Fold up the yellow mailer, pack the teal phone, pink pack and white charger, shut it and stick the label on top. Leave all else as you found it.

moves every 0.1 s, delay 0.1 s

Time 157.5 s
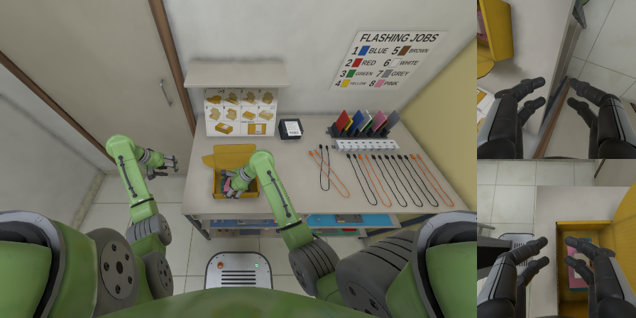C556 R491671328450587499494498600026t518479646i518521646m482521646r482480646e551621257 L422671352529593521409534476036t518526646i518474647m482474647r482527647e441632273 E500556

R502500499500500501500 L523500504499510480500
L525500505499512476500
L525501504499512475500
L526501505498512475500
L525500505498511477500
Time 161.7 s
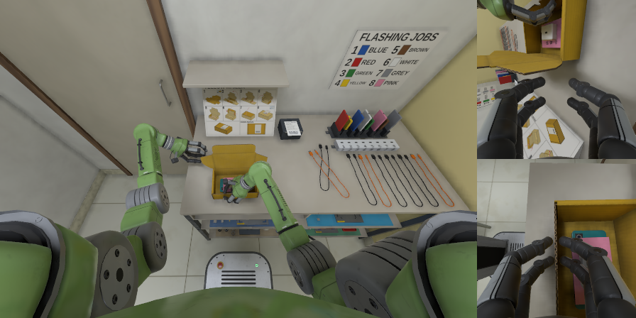C556 R491689327450586498494498600007t518488646i518511647m482512647r482489647e550626257 L457669370576565505436576496036t518526646i518474647m482474647r482527647e437623294 E500556

Rt500504500i500495500m500495500r500503500
Rt500504500i500498500m500495500r500500499
Rt500505498i500491496m500492496r500510496
Rt500517490i500473484m500474484r500528484
Rt500528481i500460470m500461470r500542470
Rt500530479i500457465m500458466r500544465 L500499491
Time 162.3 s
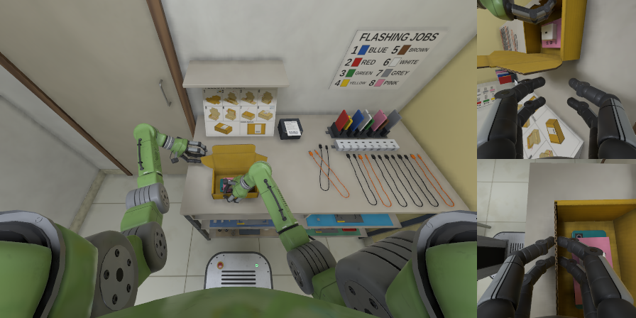C556 R491689327450586498494498600000t518493646i518506646m482506646r482493646e550626257 L457669370576565505436576496036t518526646i518474647m482474647r482527647e437623294 E500556

L500499477
L503499468
L509499466
Rr500542466 L515499468500499499500i500499500
L519500470500497499500
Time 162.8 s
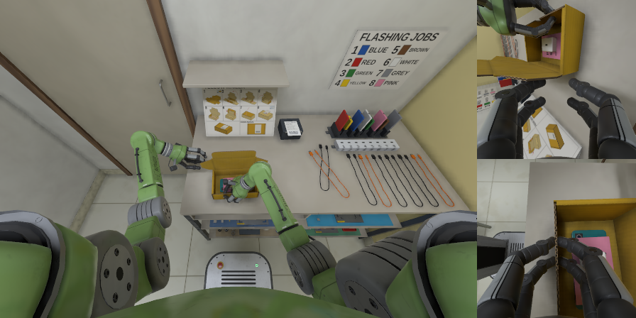C556 R491689327450586498494498600000t518494645i518506646m482506646r482494646e551626256 L458669359576565505435576496034t518526646i518476646m482474647r482527647e440628283 E500556

L523501473499496500500i500496501
L528501476499494500500i500493502
Ri500459467 L533502482500493499500i500490503
R499499501500500500500e499499502 L534501493500492499500i500489503e513513476
L530500506500492499500i500496501
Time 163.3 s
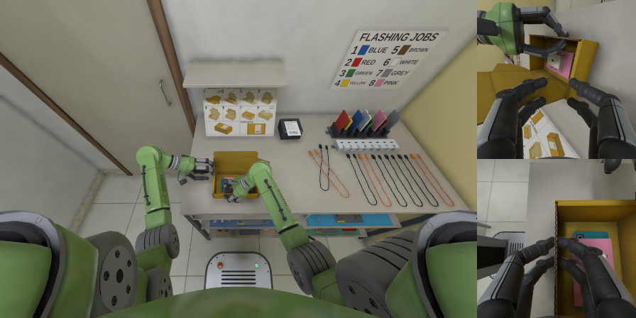C556 R491688328450586499494498600000t518494645i518506646m482505645r482493646e550626257 L470669347575565513436576489035t518526646i518475646m482477646r482527647e448634266 E500556

L523500516500493500500i500501500m500495502
R499499499 L514499520501496500500i500503499m500494502
L506499518m500494502
L501499512500499500500m500494501
L500499505
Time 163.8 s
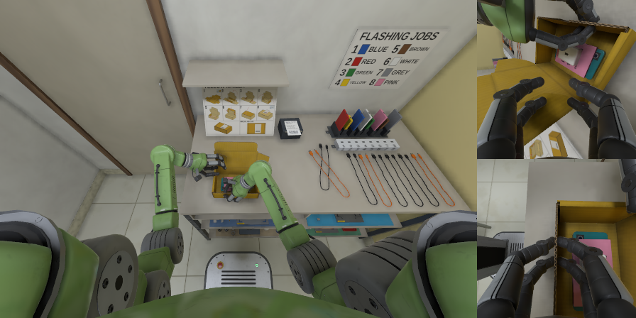C556 R491688328450587498494499600000t519494645i518506646m482505645r482493646e550625257 L480668354574565520438576483037t518526646i518473647m482476647r482527647e450636266 E500556

Lm500495501
L500499499
L496499492500502500500
L488499480500504500500
L479499476500507500500m500498500
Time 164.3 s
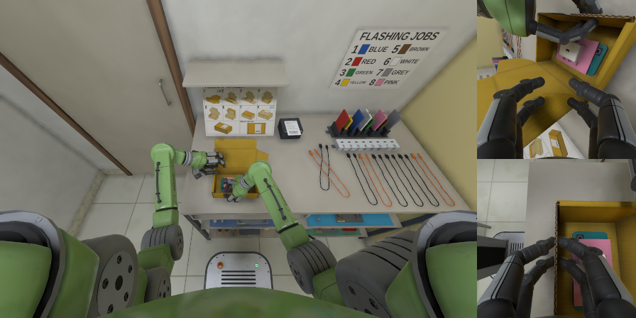C556 R491688328450587498494499600000t519494645i518506646m482505645r482493646e550625257 L479668354574565520437576483036t518526646i518474646m482472647r482527647e450635267 E500556

L473500483500509500500m500500499
L470500497500509500500
L469500511500509500500m500502499
L475499514500507500500m500502500
L488499507500504500500m500502500
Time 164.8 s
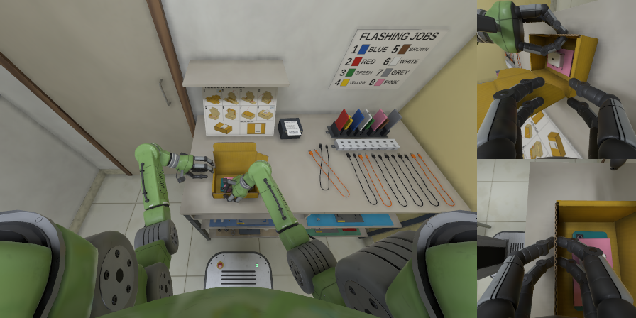C556 R491688328450587498494498600000t519494645i518506646m482505645r482493646e550625258 L466668350576564509436577493036t518526646i518474646m482471647r482527647e445632272 E500556

L498499500m500502500
L501499497500500501500
hold
L501499499
Rt500522486i500466476m500467477r500535476 L499499499498499500500t500503500i500497500m500497500r500503500
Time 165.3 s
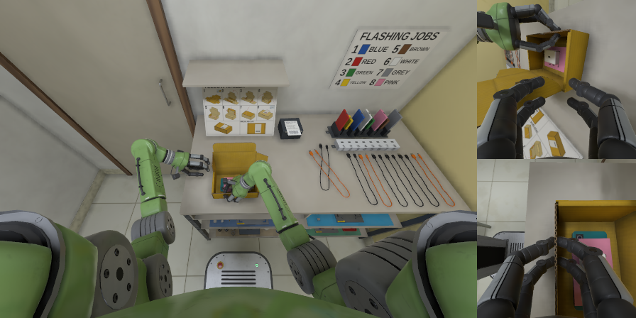C556 R491688328450587498494498600000t519494645i518506646m482505645r482493646e550625257 L462668351576565506436576495036t518526646i518474646m482474647r482527647e443631275 E500556

Rt500508496i500487494m500487494r500513494 L491499496490494498500t500509500i500491500m500491500r500508500
Rt500499500i500500501m500500501r500500501 L483498492482488495500t500514500i500486500m500486500r500514500
R500498499t500499500i500501500m500501500r500499500 L479498490479485495500t500517500i500483500m500483500r500517500
Rt500499499i500502499m500502499r500499499 L481499490479486495500t500517500i500482500m500482500r500519500
Rt500499499i500502499m500502499r500499499 L488499493487491497500t500517500i500481500m500481500r500519500
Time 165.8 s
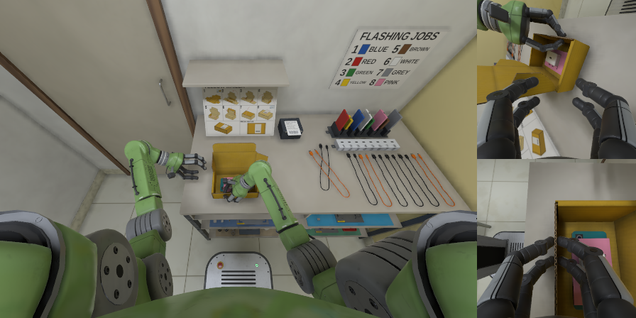C556 R491688328450587498494498600000t519491646i518508647m482507647r482491647e550625257 L456668348579561504443576469062t518540647i518461647m482461647r482539647e440628276 E500556

R502496499t500495500i500506499m500506499r500494499 L496500497494496499500t500518500i500481500m500481500r500519500
R506481499500501500500t500488501i500513500m500513500r500487500 L502504499491496498500t500512500
R512467499501500500500t500484501i500516500m500516500r500485500 L505509498485492496500
R520466502504492501500t500489501m500513501 L506512497482490495500
R527472505506483503500i500507501 L505513496481490495500
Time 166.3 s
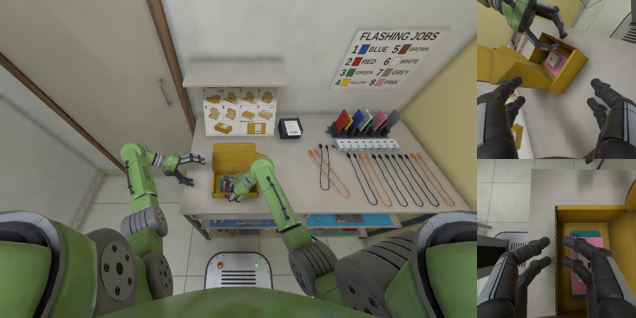C556 R493680328450587499494497600023t519480646i518519646m482518646r482480646e551623256 L454670347582557502454569444109t518562647i518438647m482438647r482563647e438626278 E500556

R532482509509476504500 L505512497481490495500
R534490511511472504500t500499500 L505513497481490495500
R534493512511470505500 L505513497482489496500
R534494512512469505500 L505513496482489496500
R535494512515471505500 L505512497482490495500
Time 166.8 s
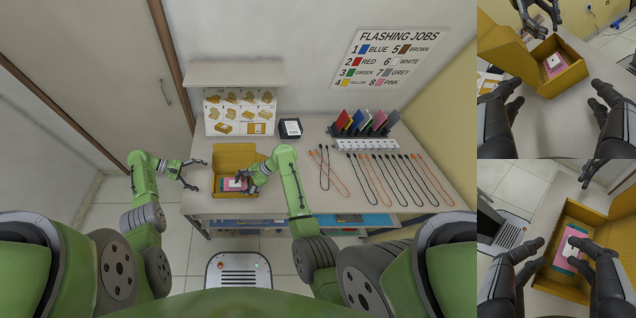C556 R509671333445583491454479586036t519474646i518526647m482526646r482474646e552621262 L457677345588548499473548416109t518563647i518437647m482437647r482563647e437625280 E500556

R536496512517473506500 L505512497481490495500
R537499512519476508500 L505512496481490495500
R538501513522479510500 L505512496482490495500
R539503513524480511500 L506513496482490495500
R539503514524480511500 L505512496482490496500
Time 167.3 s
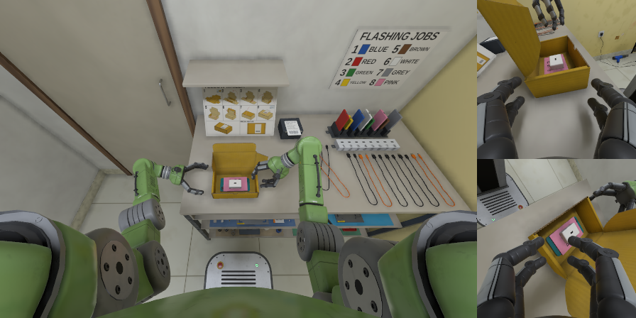C556 R528669341438578491428447544036t519474646i518526647m482526646r482474646e557622270 L459683344592538501494517402109t518563647i518437647m482437647r482563647e435626282 E500556

R537503519523482510500 L503507497489494498500
R535502526521484510500
R526500537513490507500 L500499500500499500500
R515497546505496503500
R509495551502499501500 L500499499
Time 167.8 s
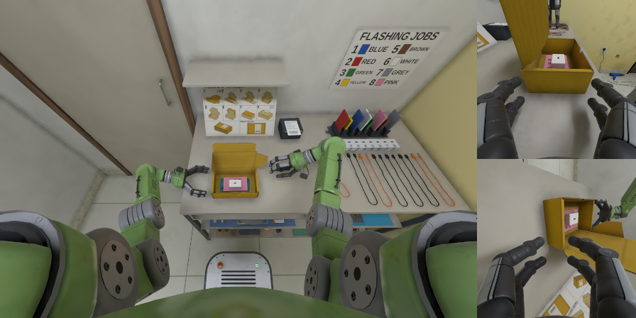C556 R545670355425566496434425499036t519474646i518526647m482526646r482474646e567623284 L461687344594535504504500400109t518563647i518437647m482437647r482563647e434626283 E500556

R507495548501500501500
R504497529
R500498509
hold
hold
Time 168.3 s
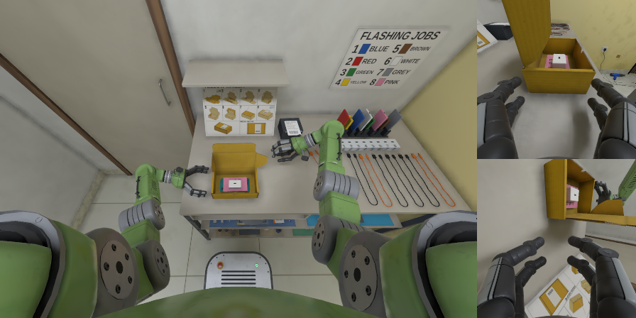C556 R548669373423564496437423497036t519474646i518526647m482526646r482474646e573614303 L461687343594535504505500400109t518563647i518437647m482437647r482563647e434626281 E500556

hold
hold
hold
R499500500 L500500500
hold
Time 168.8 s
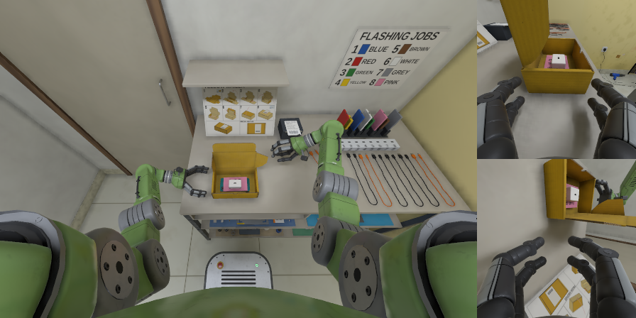C556 R548669373423564496436423497036t519474646i518526647m482526646r482474646e572614303 L461687343594535504504500400109t518563647i518437647m482437647r482563647e434626282 E500556

hold
hold
Lt500503499i500498499m500498499r500502499
Lt500513497i500487497m500487497r500512497
Lt500524490i500474490m500473490r500526490
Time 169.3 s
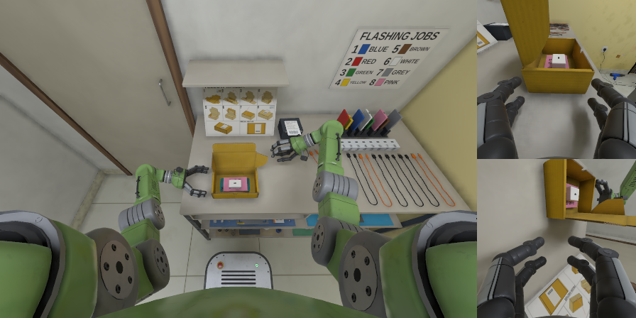C556 R548669373423564496436423497036t519474646i518526647m482526646r482474646e572614303 L461687343594535504504500400110t518563647i518437647m482437647r482563647e434626282 E500556

Lt500530485i500467484m500466484r500534484
Lt500526484i500473485m500473485r500528485
Lt500515489r500516489
Li500493495m500494495r500506495
hold
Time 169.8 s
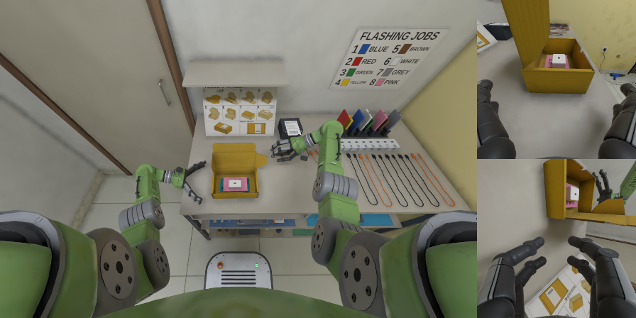C556 R548669373423564496436423497036t519474646i518526647m482526646r482474646e572614303 L461687343594535504504500400126t518600629i518400630m482400630r482601630e434626282 E500556

hold
R489498499 L511504499t500495505i500507504m500506504r500494504
R477497500 L521508500t500489509i500512508m500512507r500488508
R472497500 L524507499t500488509i500513508m500513508r500487508
R475497500 L520504499t500493505i500511507m500511507r500489507
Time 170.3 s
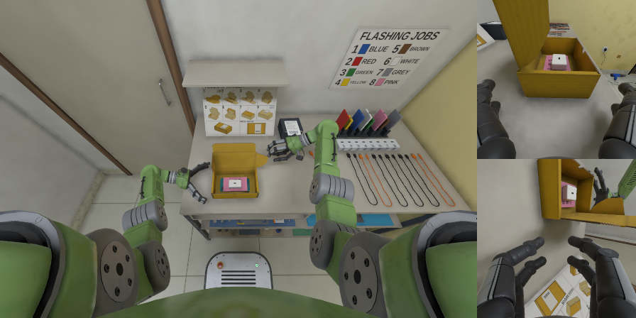C556 R542669373424564496436423497036t519474646i518526647m482526646r482474646e570615302 L466689344594535504504500400126t518594634i518406634m482406634r482594634e436628282 E500556

R484497499 L518502499t500496503i500503502m500504503r500497501
L517502499t500497503i500504503m500504503r500496503
R500499499 L510500500t500497503
Lt500498501i500505503m500505503r500496503
L500499499t500490504i500517507m500517507r500483507
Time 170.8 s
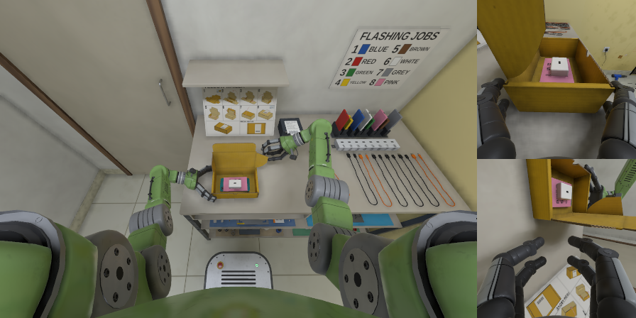C556 R536668373423564496436423497036t519474646i518526647m482526646r482474646e566616301 L474690344594535504504500400126t518586639i518415640m482415640r482586640e440629280 E500556

Lt500499501i500499500m500499500r500500499
Lt500501500i500496498m500496498r500503498
Lt500504498i500492496r500508496
Lr500504499
R501498498 Li500499499r500501500
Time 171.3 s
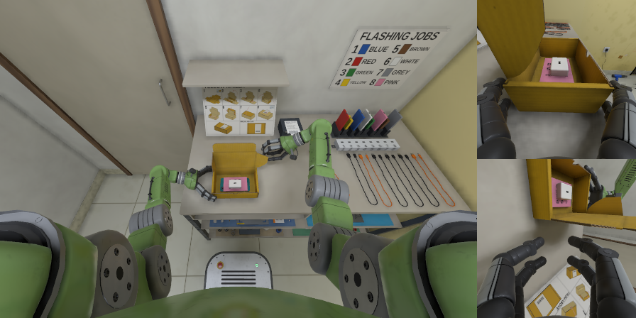C556 R536668373423564496436423497036t519474646i518526647m482526646r482474646e567616301 L474690344594535504504500400126t518585640i518415640m482416640r482585640e441629280 E500556

hold
R500499499 Lt500500501
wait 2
Lt500494503i500504503m500505503r500494503
Lt500489507i500510507m500511507r500489507
Lt500487506i500511507m500511506r500489506
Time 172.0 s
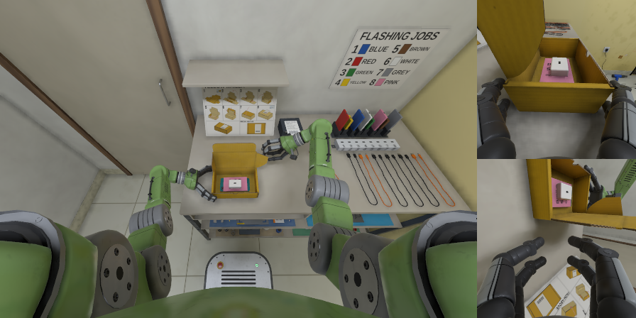C556 R536668373423564496436423497036t519474646i518526647m482526646r482474646e567616301 L474690344594535504504500400126t518584641i518416640m482416640r482584640e441629280 E500556

Lt500502498i500513504m500512504r500489504
Li500501499m500506501r500488501
Lt500498500i500508503m500504502r500495502
Lt500488505i500519507m500516505r500483506
Lt500481507i500532509m500529507r500471508
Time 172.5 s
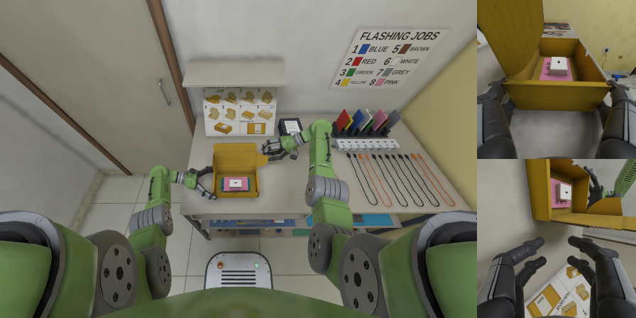C556 R536668373423564496436423497036t519474646i518526647m482526646r482474646e567616301 L474690344594535504505500400126t518581642i518422643m482425645r482575644e441629280 E500556

Lt500482506i500533508m500531507r500467508
Li500530507r500466507
hold
Lr500468507
R501499491 Lm500530506
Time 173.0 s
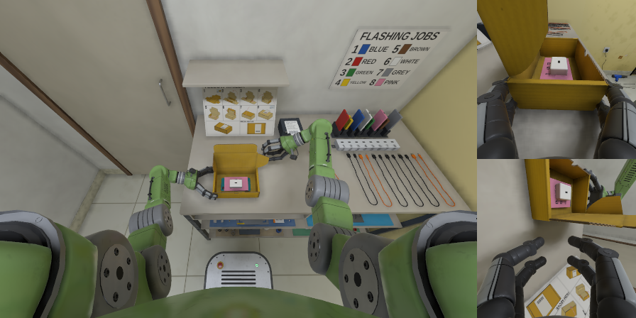C556 R537668373423564496436423497036t519474646i518526647m482526646r482474646e567616301 L474690344594534504505500400126t518575645i518427646m482427646r482574646e441629280 E500556

R502499478
R500499468
R495499465
R489499466500501501500
R484500469500503501500i500502500
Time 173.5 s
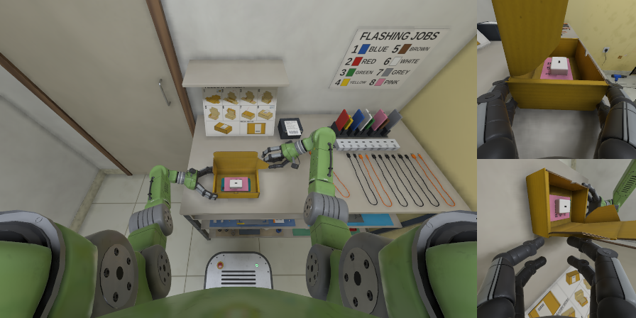C556 R536668361424565498435424497033t519474646i518523646m482526646r482474646e565621289 L474690344594534504504500400126t518576644i518427646m482428647r482575646e440629280 E500556

R479500472499504501500i500505501
R474500474499506501500i500507501 Li500527506m500529506
R471500481500507500500i500508502
R467501491500508500500i500507501
R468501503500508501500i500503500m500508502
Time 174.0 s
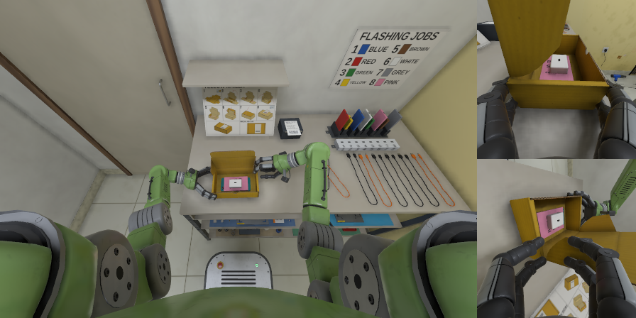C556 R524667349424565506435424504037t519474646i518527647m482519645r482474646e558627270 L473690344594534504504500400126t518576644i518427646m482428647r482575646e440629281 E500556

R477500515500506501500i500499500m500509502
R487500519500504500500m500508502
R494500518i500498500
R499499512m500505501
R500499505i500499500
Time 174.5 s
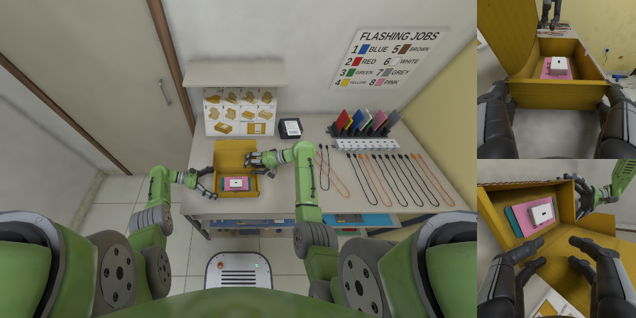C556 R515668356424564512436424510037t519474646i518527647m482527647r482474646e556628271 L474690345594534505505500400126t518576645i518427646m482428647r482575646e441629280 E500556

Rm500503501
Rm500502501
R506499493500499500500
R514499481500496500500m500501500
R523499477500493500500m500499499
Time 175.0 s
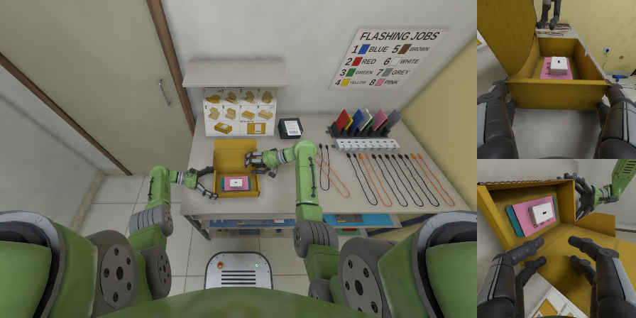C556 R517668355424564511436423509036t519474646i518526647m482531648r482474646e556628272 L474690344594534505505500400126t518575645i518427646m482428647r482574646e441630280 E500556

R529499485500492500500m500495499
R532500499500491500500m500492498
R533501513499491500500m500489498 Lt500485505m500531506r500467507
R526501516499493500500m500487497
R513500509
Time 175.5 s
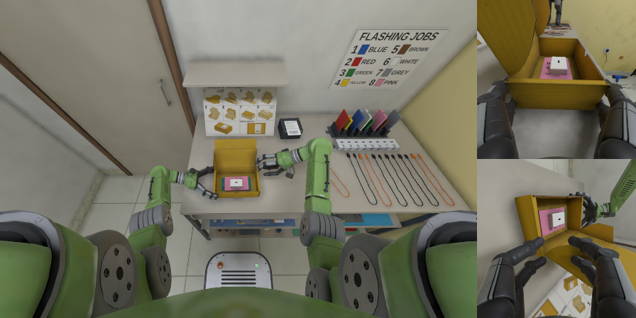C556 R531668354423564500436423499036t519474646i518526647m482529647r482474646e561625277 L474690345594534505505500400126t518575645i518427646m482428647r482574646e441630280 E500556

Rm500499500
hold
R499499498m500502501
hold
hold
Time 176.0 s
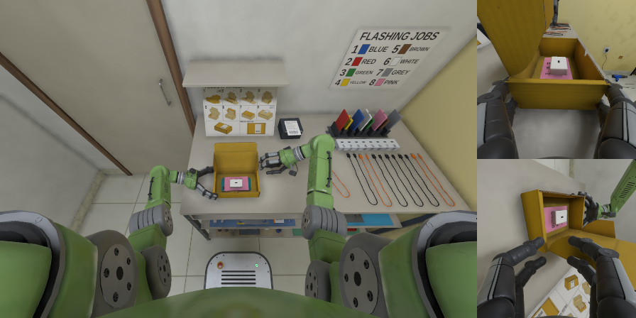C556 R533668355423564498436423498036t519474646i518526647m482525646r482474646e562624281 L474690344594534504505500400126t518575645i518427646m482428647r482574646e441629280 E500556

R507478499489506497500t500504500i500495500m500496500r500504500e502493505 Le501504498
R512457498479513494500
R511451499475516493500t500504500m500496500r500504500
R505456499475517494500t500504499i500493498m500493498r500507498
R498461502476519494500t500501500i500499500m500499500r500501500
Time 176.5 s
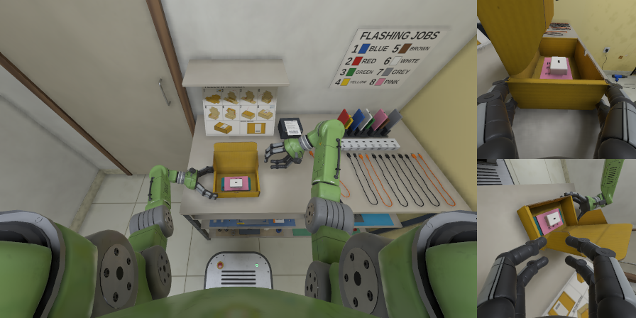C556 R537652355428569493433433531027t519478646i518521647m482522646r482478646e563616283 L474690344594534504505500400126t518575645i518427646m482428647r482574646e441630279 E500556

R492465504477520493500t500504499i500493498m500493498r500506498
R488468506478521493500t500499501i500502501m500502501r500498501
R486470506479522493500
R482472506481523495500
R477475505484524496500
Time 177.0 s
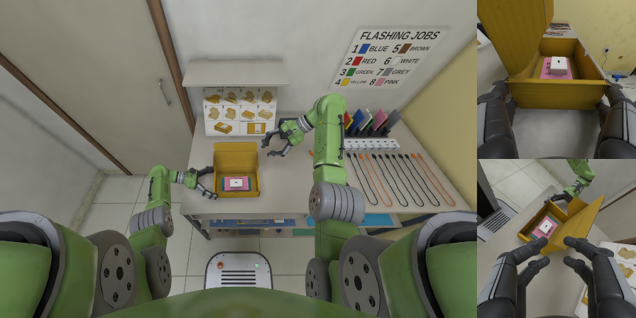C556 R532634357435575491448464577024t519479647i518520646m482520646r482480646e561599287 L474690344594534504505500400126t518576645i518427646m482428647r482574646e441630279 E500556

R470482504490525497500
R463488504496525498500
R460492503500525499500
R462494502502523500500
R477497500501514500500
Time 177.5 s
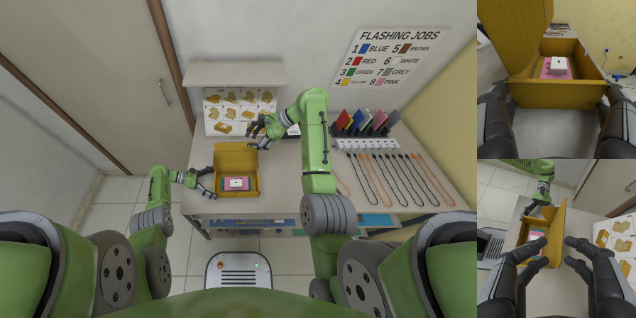C556 R514627360438578511487477596025t519479647i518521647m482520646r482479646e554599281 L474690344594534504505500400126t518575645i518427646m482428647r482574646e441630279 E500556

R492498500501505501500
hold
hold
R501500498500500500500
R501500498
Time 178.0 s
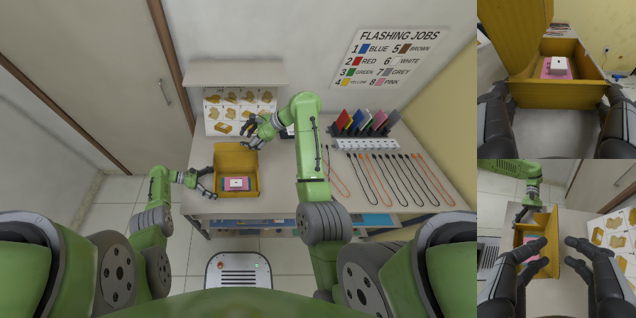C556 R509627361439577517496476597025t519479647i518521647m482520646r482479646e552602277 L474690344594534504505500400126t518576645i518427646m482428647r482574646e441630279 E500556

R497505502
R491516510
R487525511
R487530505
R490524499 Lt501485504i500526506r500466507
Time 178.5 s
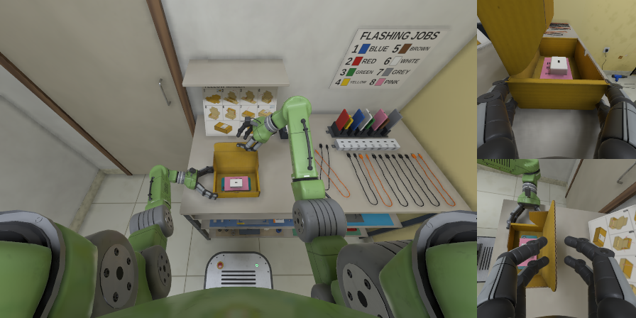C556 R505634364439578516496476597025t519479647i518521647m482521646r482479646e551605279 L474690344594534504505500400126t518576645i518427646m482428647r482574646e441630279 E500556

R496512497
hold
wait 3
Rt500503500i500497500m500497500r500502500
Rt500505500i500495500m500495500r500504500
Rt500506500i500495500r500504500
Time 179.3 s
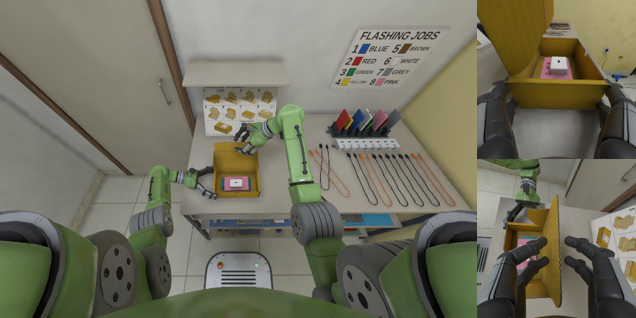C556 R503639364439577517496476597025t519479647i518520647m482520647r482479646e550608278 L474690344594534504505500400126t519575645i518427646m482428647r482574646e441630279 E500556

Rt500505500i500495500m500495500r500504500
Rt500505500i500495500m500495500r500504500
Rt500505500i500495500m500495500r500504500
Rt500505500i500495500m500495500r500504500
Rt500505500i500495500m500495500r500504500
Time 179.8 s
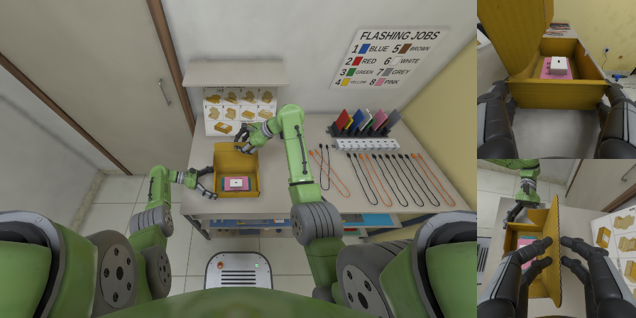C556 R503639364439577517496476597008t519488647i518513647m482513647r482485646e550608278 L474690344594534504505500400126t519575645i518427646m482428647r482574646e441630279 E500556

Rt500505500i500494500m500495500r500505500 Lt499486505m500532506r500465507
Rt500505500i500500499m500495500r500499500
R500500497502499500500t500503498i500494497m500496498r500505498
R500503488513499500500t500509495i500484492m500488493r500515493
R501505478524500501500t500514491i500474486m500480488r500524488
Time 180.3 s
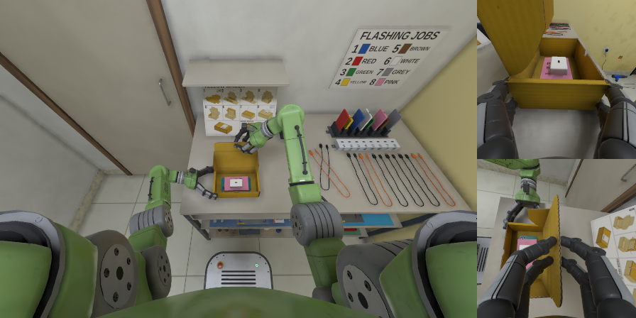C556 R503639364439577517495475597001t519494647i518511647m482506646r482487647e550608278 L474690344594534504505500400126t518576645i518427646m482428647r482574646e441630279 E500556

R501507475529500501500t500515492i500471485m500479488r500525487
R501509478531500501500
R501511484531500501500
R501513488531500500500i500473485
R501515491531500500500t500512493i500472485
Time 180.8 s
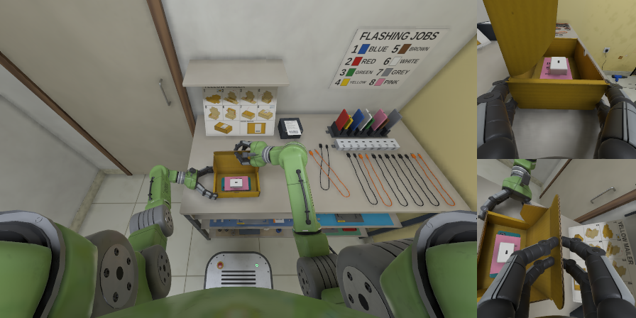C556 R504641355437557552497431573000t519497645i518510647m482504645r482490645e554622248 L474690345594534504505500400126t518575645i518427646m482428647r482574646e441630281 E500556

R501516492531500500500
R500517493530500500500
R500517495530500500500m500478487r500522489
R500518497529500500500
R500518498528500500500
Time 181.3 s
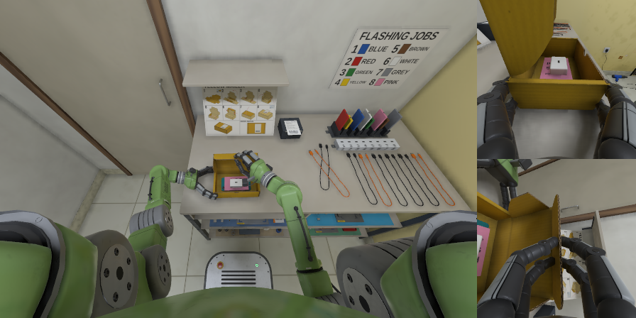C556 R504646352435519574499403524000t519497645i518510646m482505645r482491645e557632230 L474690345594534505505500400126t518576645i518427646m482428647r482574646e441630281 E500556

R500517499527500500500
R500516501527501501500t499514493i500473485m500478487r500520490
R500516503528500501500
R500516504529500501500
R500512504522501501500
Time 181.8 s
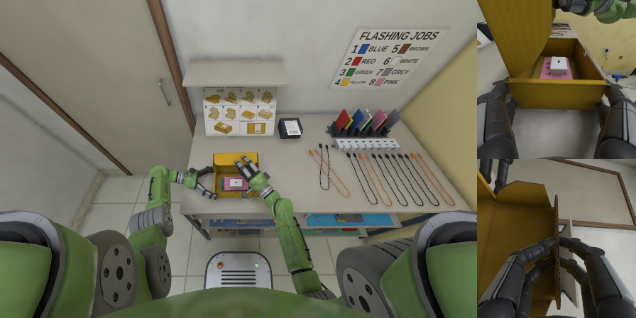C556 R504652352435479573502404473000t518495645i518508646m482506645r482492645e556644233 L474690345594534505505500400126t518576645i518427646m482428647r482574646e441630280 E500556

R501506502510502501500 Lt501486504i500525506r500464507
R500500499495500500500t500515492i500475486m500476486r500519490
R500494497481499499500
R500491497474500499500
R500490498472501500500
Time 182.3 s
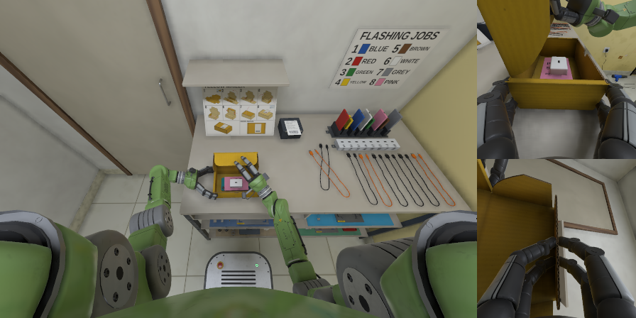C556 R504653352435473571502406466000t518495646i518508646m482506645r482493645e556645235 L474690345594534504505500400126t518575645i518427646m482428647r482574646e441630280 E500556

R500489498473501500500
R501488499474501500500
R501488500473500500500
R501488500472500500500
R501490500476501499500
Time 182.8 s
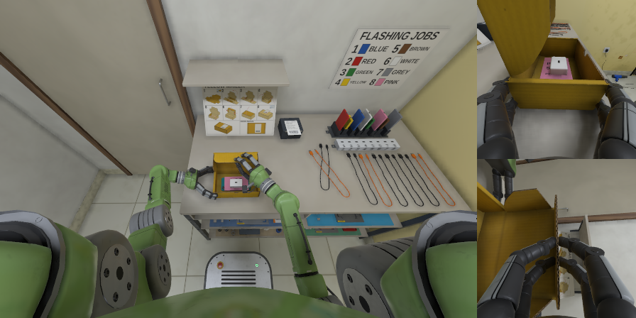C556 R504648352435511575499401514000t518495646i518508646m482506645r482492645e557638229 L474690345594534504505500400126t518575645i518427646m482428647r482574646e441630280 E500556

R502495500486502499500
hold
hold
R501499499498500501500t500513493i500479489m500479488r500516492
R501498499495500501500t500506497i500491496m500491496r500507497
